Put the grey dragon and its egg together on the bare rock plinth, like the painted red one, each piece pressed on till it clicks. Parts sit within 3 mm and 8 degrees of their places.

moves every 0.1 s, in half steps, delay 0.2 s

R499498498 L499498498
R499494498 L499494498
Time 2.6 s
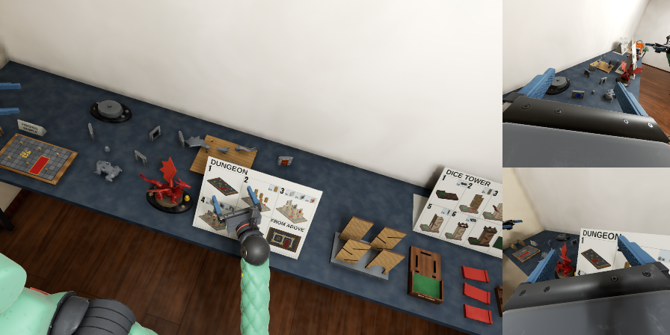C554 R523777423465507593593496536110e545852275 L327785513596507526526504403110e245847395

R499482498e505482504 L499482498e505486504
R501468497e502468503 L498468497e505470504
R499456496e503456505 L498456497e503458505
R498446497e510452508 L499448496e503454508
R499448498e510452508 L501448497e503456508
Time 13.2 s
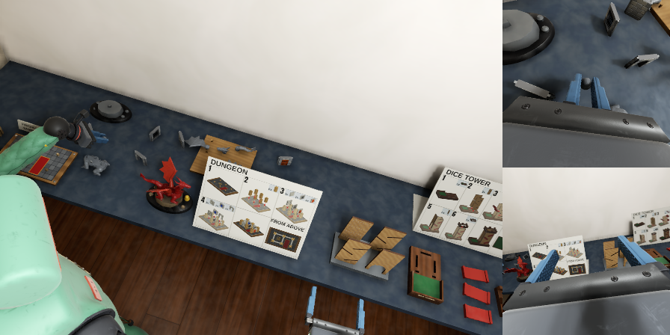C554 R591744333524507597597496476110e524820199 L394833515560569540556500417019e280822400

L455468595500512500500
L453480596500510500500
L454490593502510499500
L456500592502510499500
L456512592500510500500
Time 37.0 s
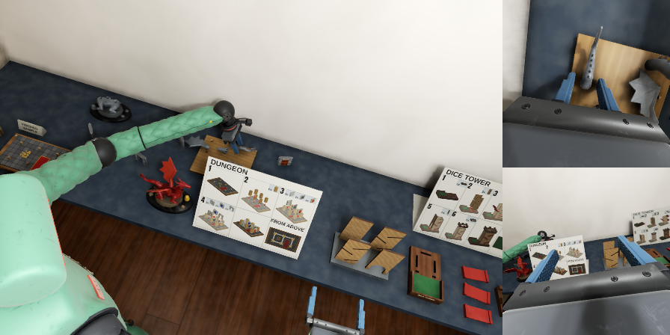C554 R591744333524507597597496476110e523820199 L535844522538592489471500404030e400808474

hold
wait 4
L497496499502500496500
L497492499503498493500
L496488501501498494500
L496482501501500497500e511502495
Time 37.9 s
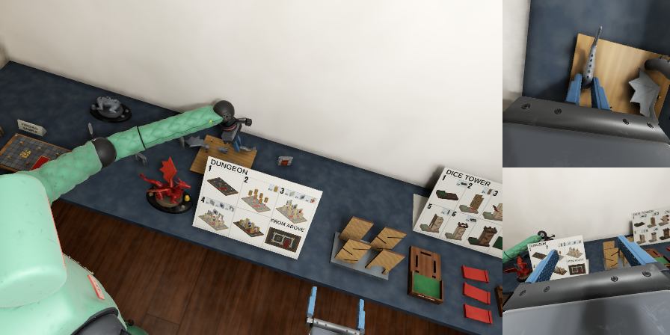C554 R591744333524507597597496476110e523820199 L535844522539592489471501404019e400808474

L497480499
L499482498
L498488501
hold
L497496499
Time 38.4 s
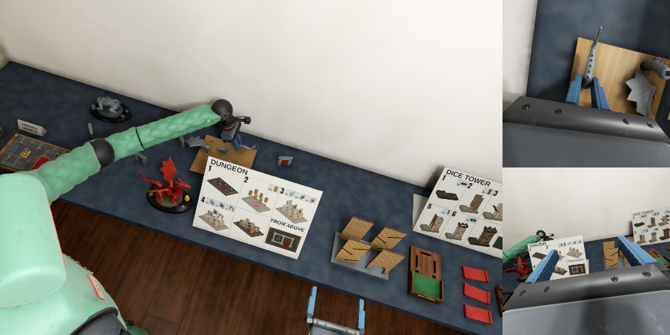C554 R591744333524507597597496476110e523820199 L535841522541591490472502404019e399809474

hold
hold
L496478501
L491458501
L476434507500498500500
L456420510
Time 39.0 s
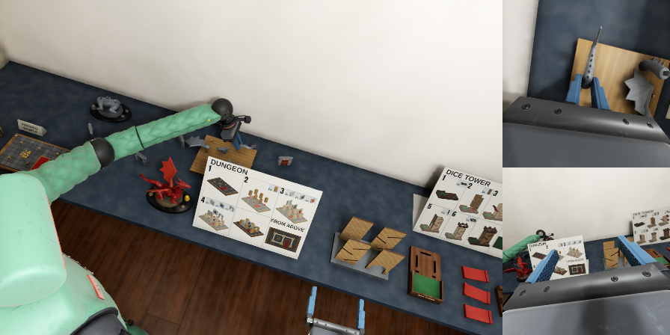C554 R591744333524507597597496476110e523820199 L534839522541591490472502404019e399808474

L436416516
L424426519498498501500e456482517
L415434523
L409442522
L404448526500498500500
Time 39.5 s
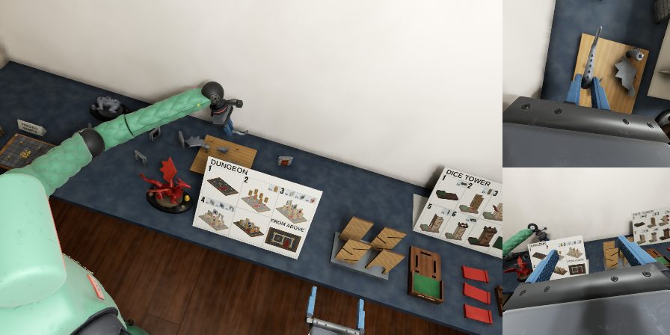C554 R591744333524507597597496476110e523820199 L520818526541591491474502404019e385801481

L404456526
L401460525498498501500e435486507
L398464524e435488503
L395468527498498501500
L396472528
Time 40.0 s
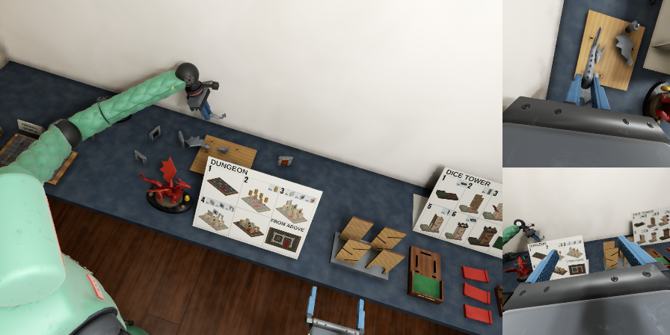C554 R591744333524507597597496476110e523820199 L494805533541591491475502403019e363797483

L395476527
L395478527500498500500
L393482528e427482491
L395484527e433482489
L393488528498498501500e429478487
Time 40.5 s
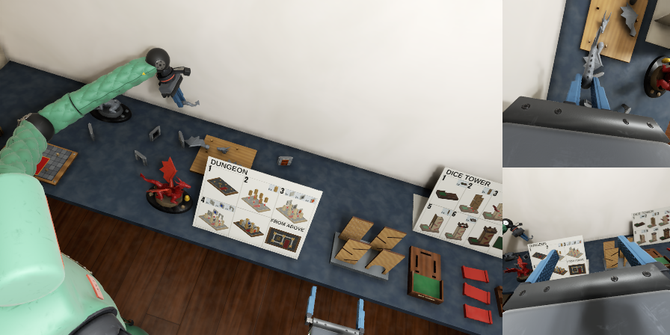C554 R591744333524507597597496476110e523820199 L466799541541591492477502403019e340790482

L395490527e431474486
L394496525501498502500e428472483
L394498525501498502500e430470482
L395504527e433470479
L397510526500498500500e438470479
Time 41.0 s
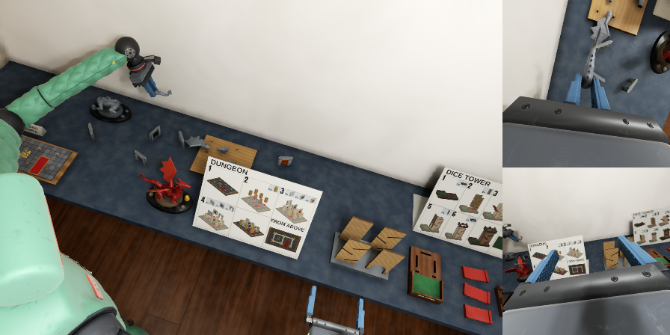C554 R591744333524507597597496476110e523820199 L437797548540591493478502402019e317782477

L397516526e438470476
L400524523498498501500
L403536524499498503500
L412548520501498502500
L429564516
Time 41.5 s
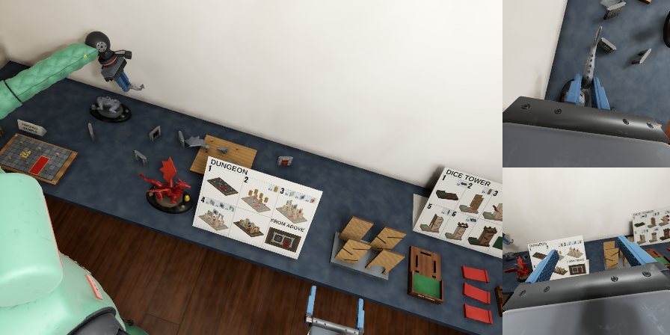C554 R591744333524507597597496476110e523820199 L411802555540591493480501402019e302774471

L449572510501498502500
L472562504e501526490
L490544499500498500500
L498522497
hold
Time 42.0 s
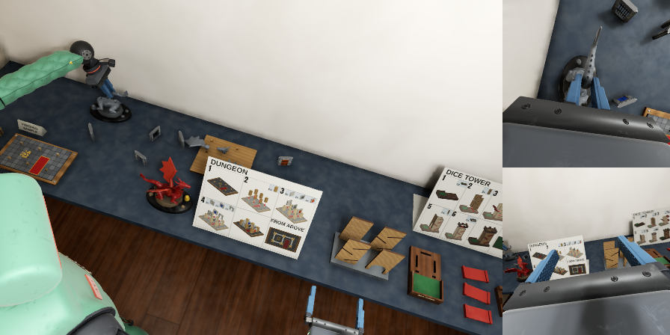C554 R591744333524507597597495476110e524820199 L395819560540592494481501402019e293772465

hold
L501496497
hold
hold
hold
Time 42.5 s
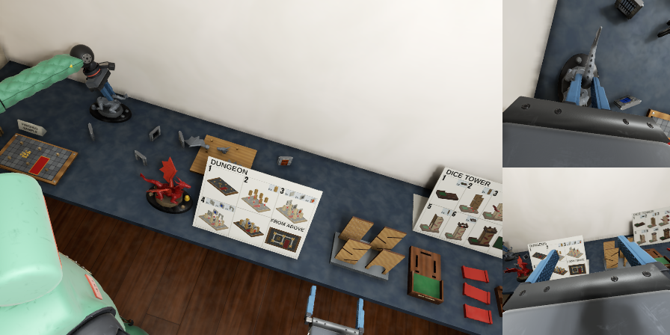C554 R591744333524507597597496476110e523820199 L394822560540591494482501402019e293774465

hold
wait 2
L501494494
L503494493
hold
hold
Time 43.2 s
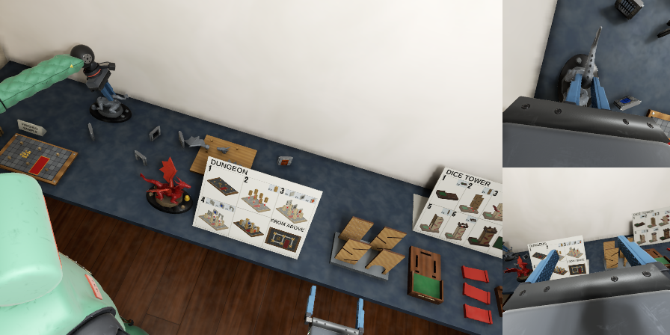C554 R591744333524507597597496476110e523820199 L395822559540591494482501402019e293774465

L509502503
L520510508
L519514507
L509514503503500501500
L499514498
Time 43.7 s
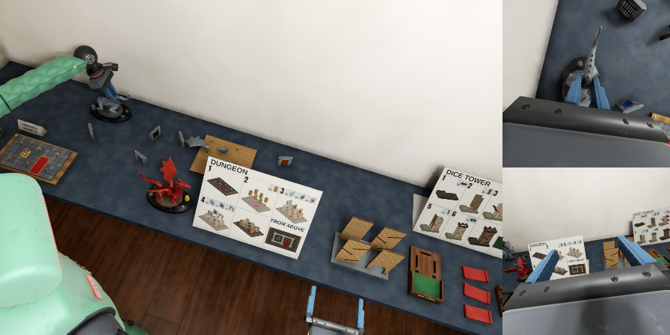C554 R591744333524507597597496476110e524820199 L398824561540591493482501402019e297777466

L498512497
hold
hold
hold
hold
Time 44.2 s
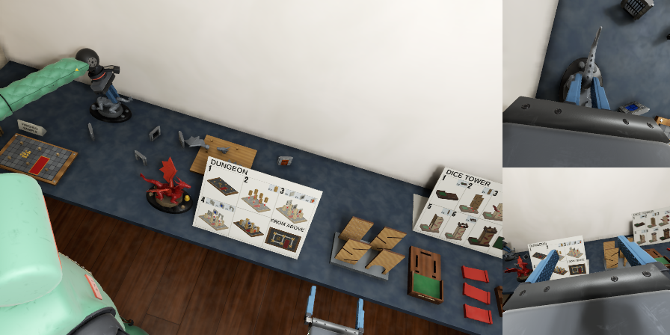C554 R591744333524507597597496476110e523820199 L398827561540592495482502402019e297778466

hold
L501490494
L501482494
L501482497499502498500
L499488498497502499500
L499498498497502499500
L499506498
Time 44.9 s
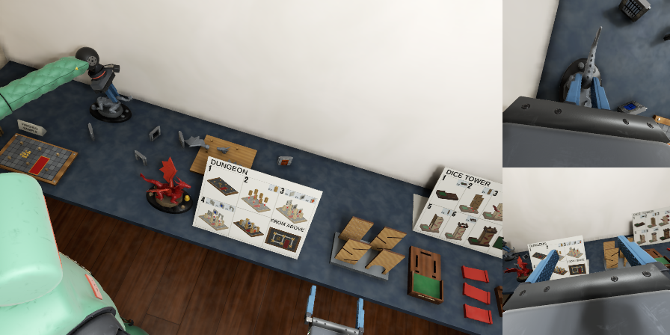C554 R591744333524507597597495476110e523820199 L398825561540591493481501402019e297777466

L499510498
L499508496
L499502496
hold
hold
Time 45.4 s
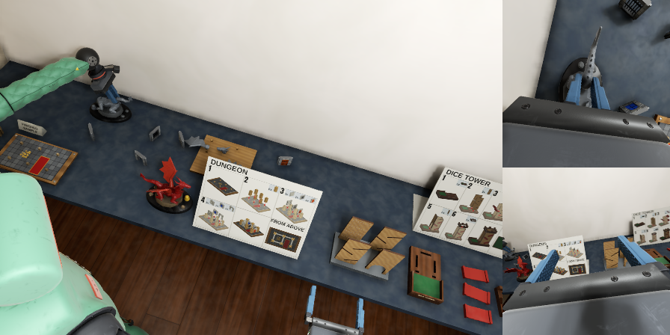C554 R591744333524507597597495476110e523820199 L398827561540591492480501402019e298778466

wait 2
L501504497
L501512497
L501516497
L499520496
L499522496
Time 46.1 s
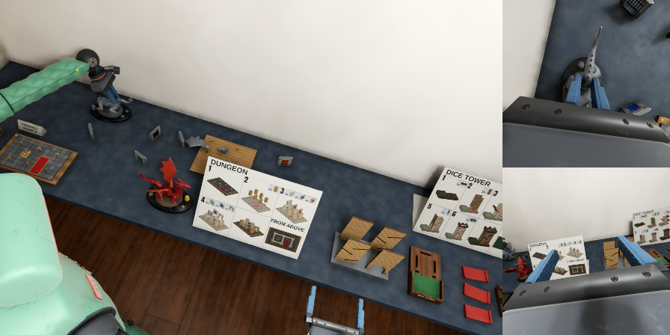C554 R591744333524507597597496476110e523820199 L398828561540591492480501402019e298779466

L499518496
L499506496
L499492496
L499486496
L499480496
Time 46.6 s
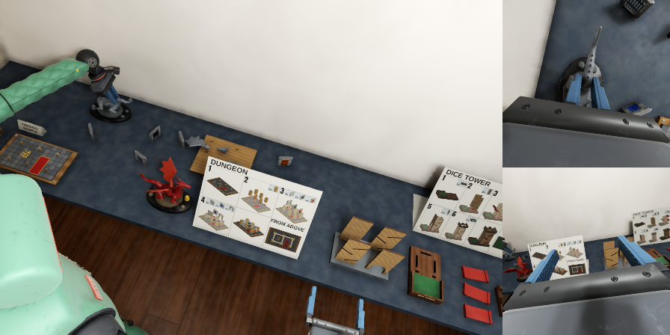C554 R591744333524507597597496476110e524820199 L398829562540591493480501402019e298779466

hold
hold
hold
hold
hold
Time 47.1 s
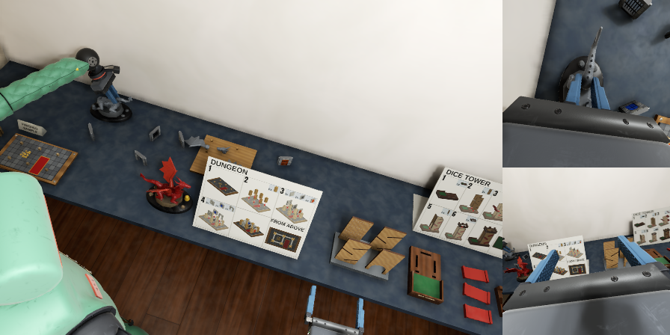C554 R591744333524507597597495476110e523820199 L398827561540591492480500402019e297778466

L499498498
L501504497500500500516
hold
L496498498
hold
hold
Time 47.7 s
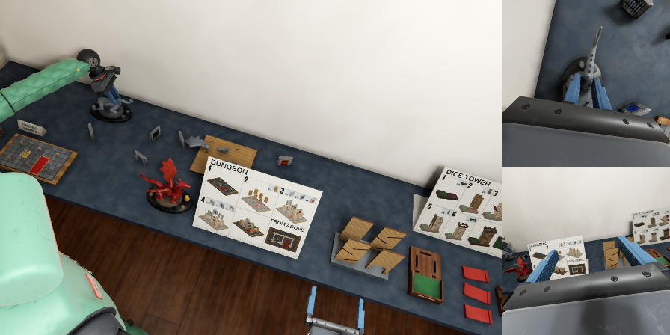C554 R591744333524507597597496476110e523820199 L398828561540591492480500402035e298778466

hold
hold
hold
L493480497
L489462498e498494501
